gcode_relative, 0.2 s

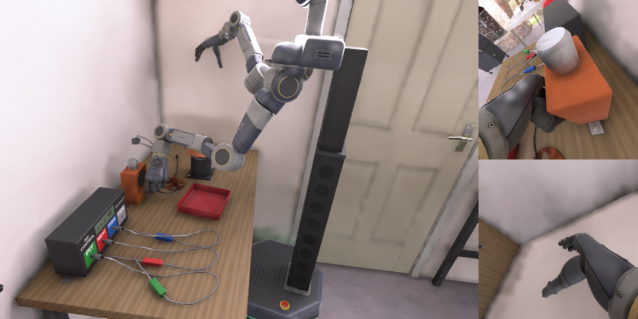R 498 -139 463, 20 -30 -93, 98 12 17, 96, tips 15 -12 123, 21 106 124, 4 106 125, -13 107 122, -28 104 102. L 505 361 27, 13 7 -99, 39 -92 -1, 1, tips 18 -35 106, 19 -56 108, 7 -45 63, -10 -43 56, -22 -41 51. Base. Camera -54 1082 629, 26 -86 -45, -94 -32 7

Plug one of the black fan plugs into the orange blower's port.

T2 G91 G1 X4.5 Y0.9 Z-0.2 A0.1 B-0.8 C0.4 S0.0
